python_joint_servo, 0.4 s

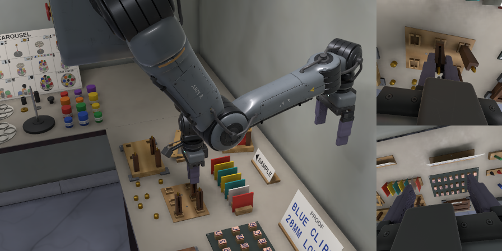R joints 24 -9 -10 79 -14 -105 26, 546 -97 368, 0 0 -100, 0 -100 0, 94. L joints 8 31 -62 82 -36 -52 94, 247 160 89, 0 0 -100, 0 -100 0, 17. Torso joints 752. Base. Camera -82 -958 1035, 23 81 -54, 96 -29 -3
right.servo_j([0.415, -0.149, -0.176, 1.385, -0.248, -1.828, 0.462])
right.gripper.move(0.094)
left.servo_j([0.140, 0.538, -1.083, 1.434, -0.628, -0.912, 1.645])
left.gripper.move(0.017)
torso.move(0.752)
base.move(0.000, 0.000, 0.000)

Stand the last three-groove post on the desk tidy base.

right.servo_j([0.415, -0.149, -0.177, 1.386, -0.248, -1.829, 0.463])
left.servo_j([0.048, 0.760, -1.030, 1.686, -0.691, -0.902, 1.727])
left.gripper.move(0.008)
